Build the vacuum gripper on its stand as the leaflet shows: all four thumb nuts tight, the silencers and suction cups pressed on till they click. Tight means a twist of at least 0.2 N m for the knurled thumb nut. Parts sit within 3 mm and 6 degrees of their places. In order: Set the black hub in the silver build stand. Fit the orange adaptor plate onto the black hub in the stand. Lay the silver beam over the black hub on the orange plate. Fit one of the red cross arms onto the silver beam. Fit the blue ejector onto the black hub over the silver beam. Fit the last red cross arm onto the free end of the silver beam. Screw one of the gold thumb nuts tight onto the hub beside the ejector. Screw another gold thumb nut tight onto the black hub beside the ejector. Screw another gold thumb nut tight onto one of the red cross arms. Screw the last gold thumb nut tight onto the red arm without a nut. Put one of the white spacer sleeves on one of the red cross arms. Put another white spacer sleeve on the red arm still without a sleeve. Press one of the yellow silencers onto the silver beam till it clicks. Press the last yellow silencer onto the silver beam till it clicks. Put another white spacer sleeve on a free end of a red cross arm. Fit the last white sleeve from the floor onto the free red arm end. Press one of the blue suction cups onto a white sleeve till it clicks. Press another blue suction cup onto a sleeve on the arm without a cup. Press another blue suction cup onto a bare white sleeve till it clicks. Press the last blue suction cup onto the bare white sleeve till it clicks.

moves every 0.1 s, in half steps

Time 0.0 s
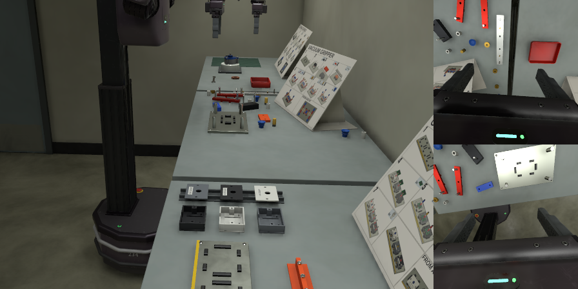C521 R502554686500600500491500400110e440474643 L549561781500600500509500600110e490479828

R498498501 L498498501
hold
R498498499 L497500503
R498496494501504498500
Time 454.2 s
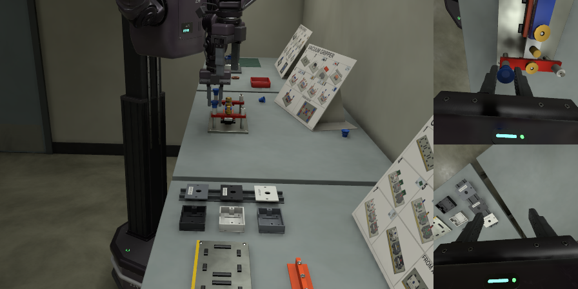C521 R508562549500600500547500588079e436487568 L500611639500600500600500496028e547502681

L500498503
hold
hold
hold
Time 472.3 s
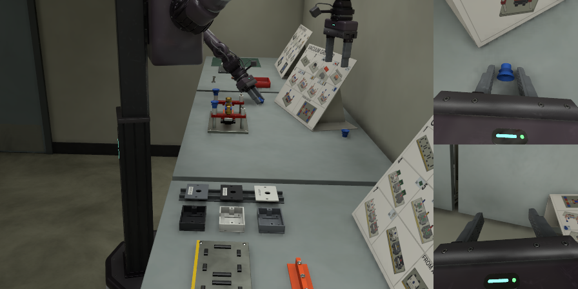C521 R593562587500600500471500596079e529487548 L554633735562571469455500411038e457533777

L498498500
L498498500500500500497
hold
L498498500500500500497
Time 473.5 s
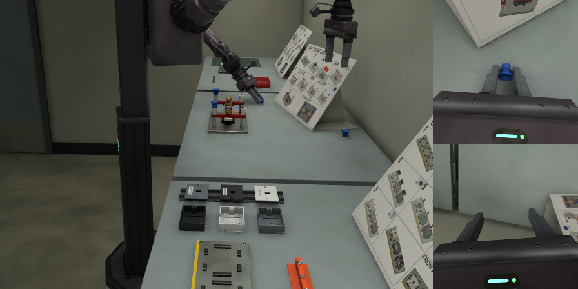C521 R593562587500600500471500596079e529487548 L554633735562572468455500411024e457533777

L498500500
L498500498500500500508
hold
L498498500
L498498500500500500508
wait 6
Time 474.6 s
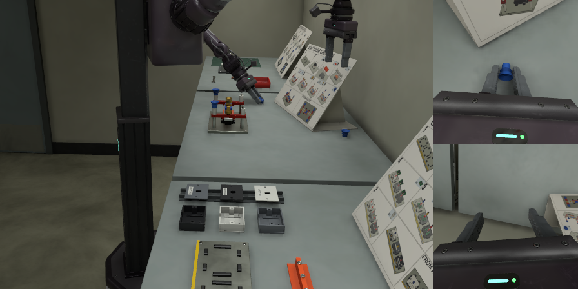C521 R593562587500600500471500596079e529487548 L554633735562572469455500411024e457533777

L498476500
L498454500500498500500
L498442500502494502500
L498442500504488506500
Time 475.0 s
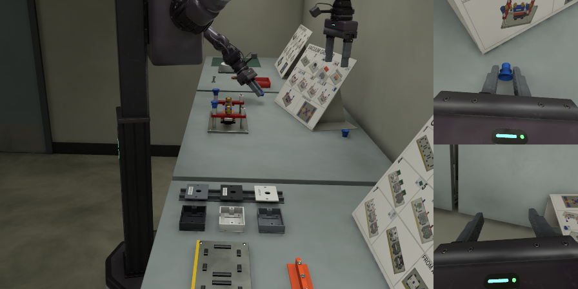C521 R593561587500600500471500596079e529487548 L554624735562573472458500409024e452531777

L498456504505474514500
L500474506507462520500
L500486506505456524500
L498492508505454526500
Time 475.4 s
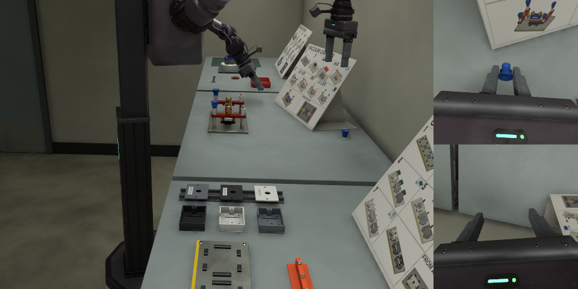C521 R593562587500600500471500596079e529487549 L554618737555583491487499401024e453529777

L496494506503456526500
L494496504501456526500
L494496506499454526500e585486489
L494496506497452526500
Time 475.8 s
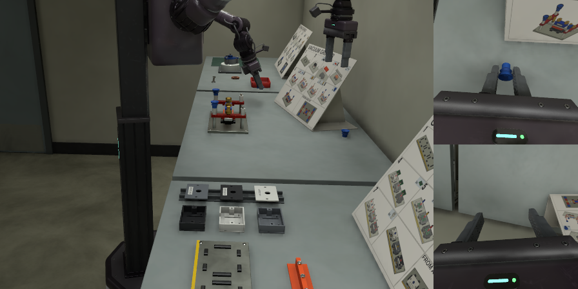C521 R593562587500600500471500596079e529487548 L553617738538592507521499402024e468527776

L492498502495454526500
L492500500491454526500
L492500500489454523500
L492498500487454521500
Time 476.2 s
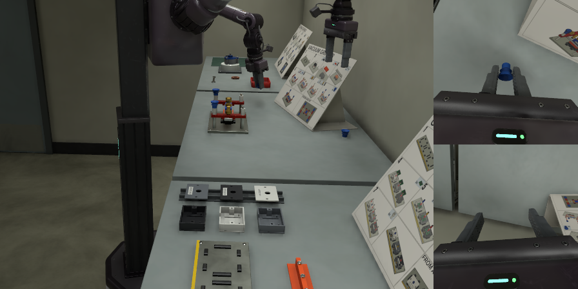C521 R593562587500600500471500596079e529487548 L552617738517598510554499416024e481526773

L492498498485454521500
L492500496483456521500
Re506500506 L494500496481456517500e527496487
Re506500506 L496500496481454515500e521484491
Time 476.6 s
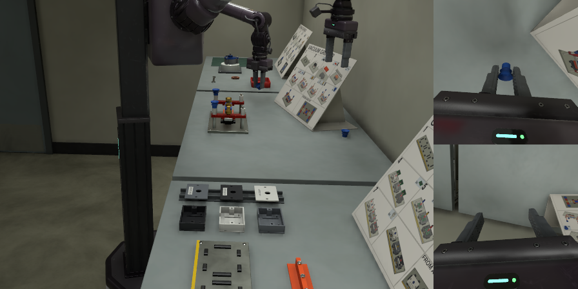C521 R593562587500600500471500596079e529487548 L551617738501600500580499440024e487526770

L498498496479456515500e516480493
L496498496477456513500
L498498494477454509500
L498500494475454509500
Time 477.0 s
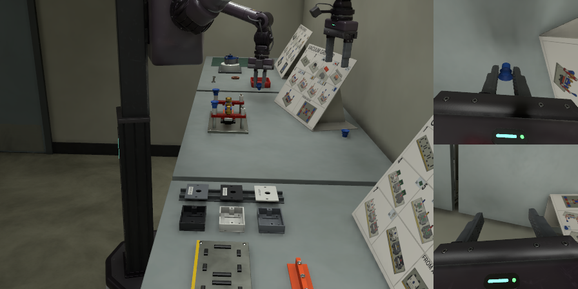C521 R593562587500600500471500596079e529487548 L551617736495598482596500471024e488525770

L500500494474456507500
L502502494474456503500e475512511
L502502494476454501500
L502502494476456499500
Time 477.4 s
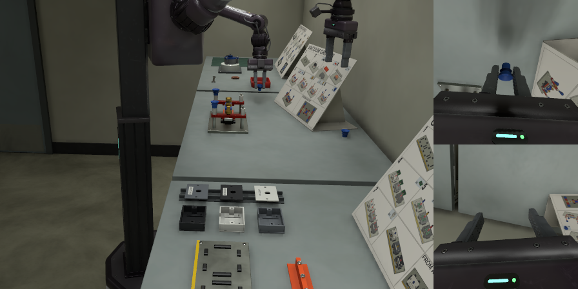C521 R593562587500600500471500596079e529487548 L552618735502593462600500506024e481528773

L504506496474456497500
L506510496474456495500
L506520496478460493500
L504532496482468493500
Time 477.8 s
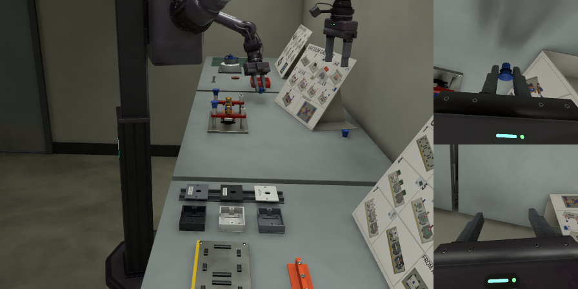C521 R593561587500600500471500596079e529487548 L553622734520584450593500537024e471532775

L502540498490482495500
L500544500
L500536500
L498524498
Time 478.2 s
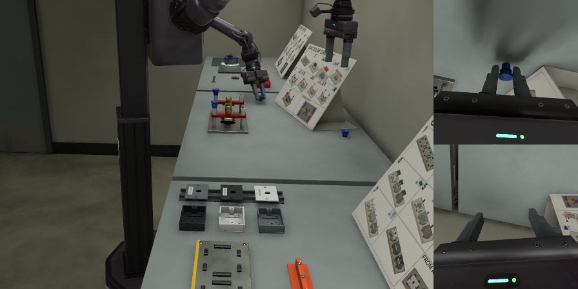C521 R593562587500600500471500596079e529487548 L554631735523583449591500542024e470536775

L498516498
L496514498500500500518
L496508500
hold
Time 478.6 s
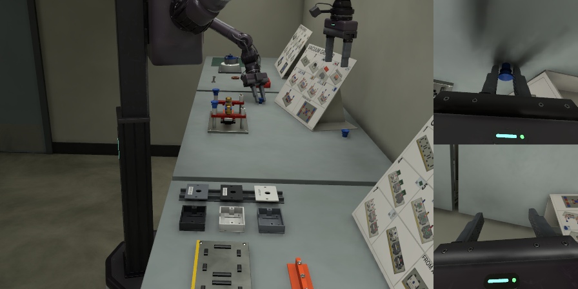C521 R593561587500600500471500596079e529487548 L553633734523582448591500541028e471537775

hold
hold
hold
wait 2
L498476500
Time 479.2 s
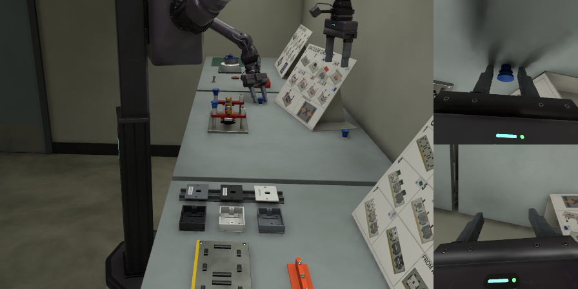C521 R593562587500600500471500596079e529487548 L553633734523583449591500542042e471537775

L498452500502500500504
L498444498514500505500
L498448498525500511505
L498464498543500520500
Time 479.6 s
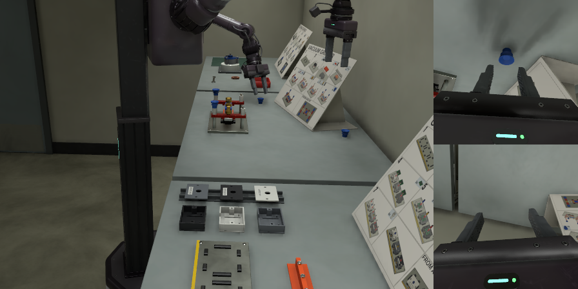C521 R592561587500600500471500596079e529487548 L553622735520588457591500542042e470533776

L498482498557500527500
L500490500557500527500e606480466
L498494502549500523500e598474461
L496496502529500514500
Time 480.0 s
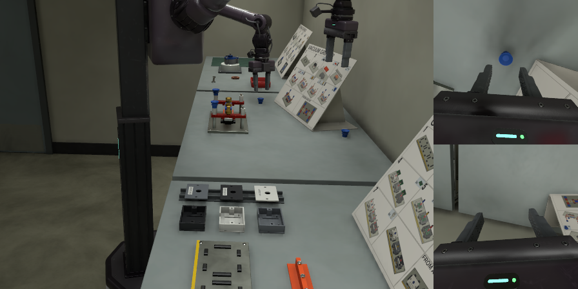C521 R593562587500600500471500596079e529486548 L554620735502600495591500542047e489528770

L496498502512500505500
hold
hold
hold
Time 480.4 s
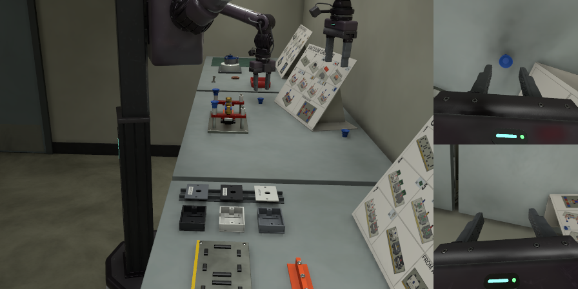C521 R592561587500600500471500596079e529487548 L553619735500600500591500542047e491527768

hold
hold
L498500498
hold
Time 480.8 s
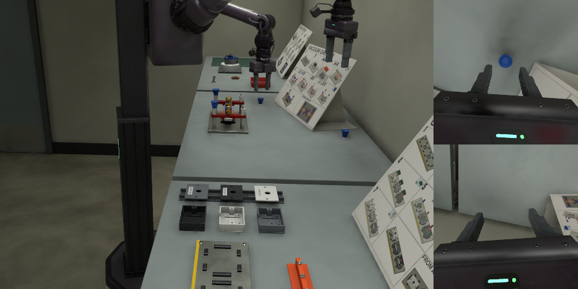C521 R593562587500600500471500596079e529487548 L553620735500600500591500542047e492528768

hold
L498498500
hold
L498508500
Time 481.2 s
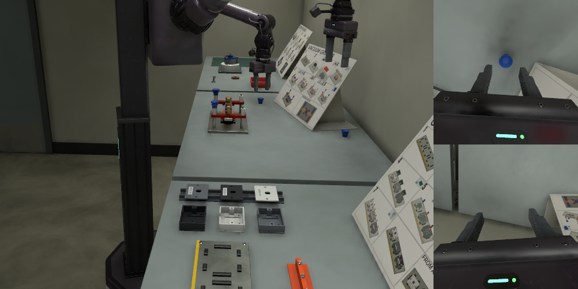C521 R593562587500600500471500596079e529487548 L553620735500600500591500542047e492528768

L498528502
L496540504500500500497
L496542504
L498538502500500498496
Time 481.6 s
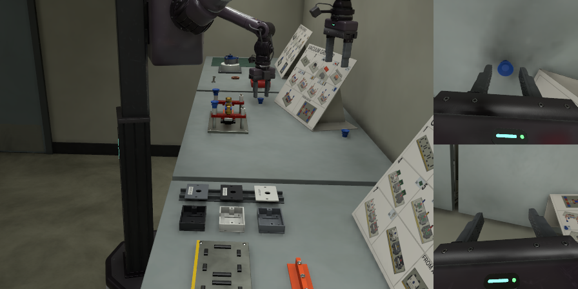C521 R593562587500600500471500596079e529487548 L553629735500600500591500542043e492531768

L498536500
L498524500500500500497
L498510500
L498500500
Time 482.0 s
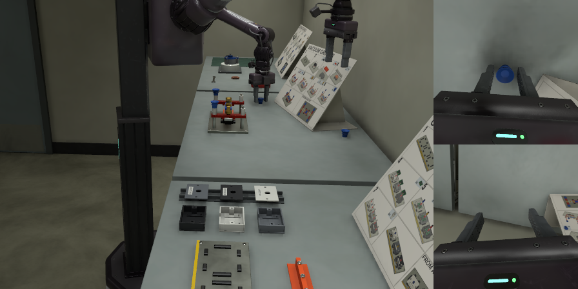C521 R593562587500600500471500596079e529487548 L553633736500600500591500542040e493533767

hold
L498498500500500500497
hold
L498498500500500500497
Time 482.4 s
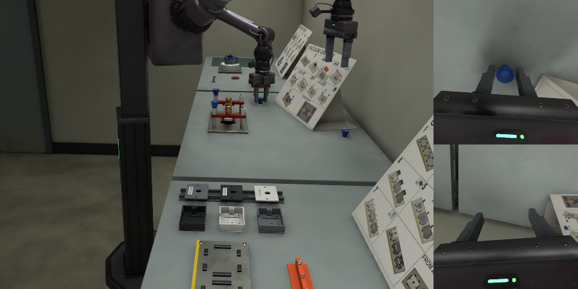C521 R593562587500600500471500596079e529487548 L553633736500600500591500542034e493533767

hold
L498498500500500500497
hold
L498500500500500498497
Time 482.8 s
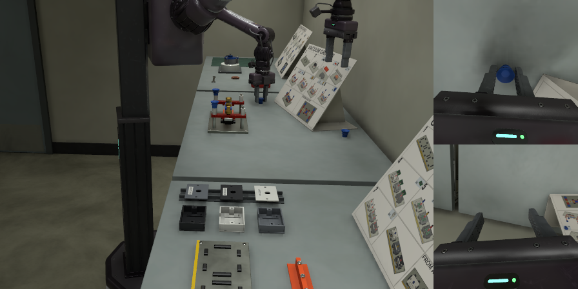C521 R593562587500600500471500596079e529487548 L553633736500600500591500542029e493533767

hold
L496500500500500500497
hold
hold
hold
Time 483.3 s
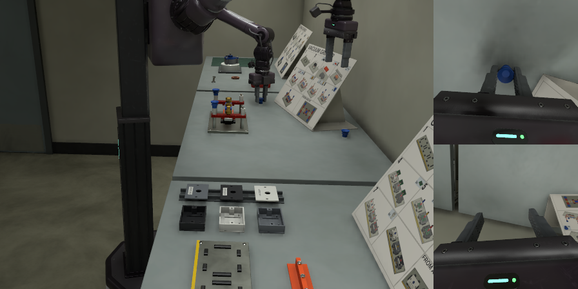C521 R593562587500600500471500596079e529487548 L553633736500600500591500542027e493533767

L498476500500500500497
L498454500500500500496
L498444500500500500508e496472504
L496446498
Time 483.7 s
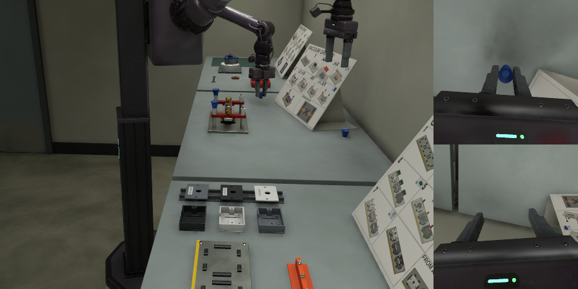C521 R593562587500600500471500596079e529487548 L553625736500600500591500542024e492530768

L497458490500500500508
L493474478
Re506500506 L489478455e519480491
L484478431500502500500e529466484
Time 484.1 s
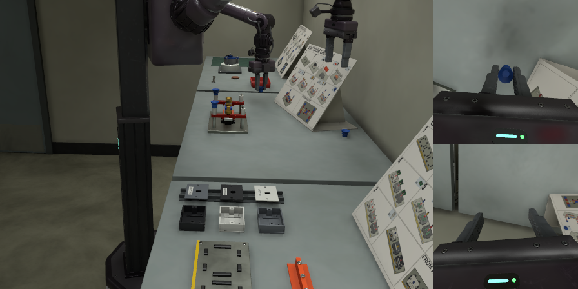C521 R593562587500600500471500596079e529487548 L552618730500600500591500542025e493526768

L479474413500502500508e540456474
L473474402e546460467
L475476406e544474466
L477480415500502500500e544472462
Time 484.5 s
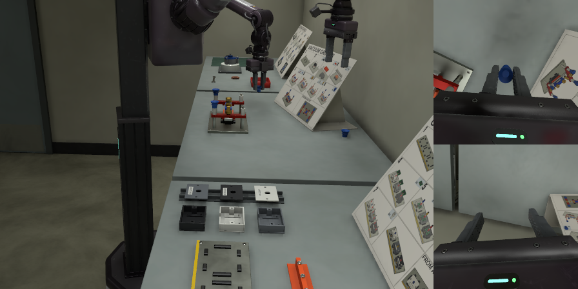C521 R593562586500600500471500596079e529487548 L547613710501600500591499541024e501518762

L484484435e538474464
L486490457498502502500
L491494479
hold
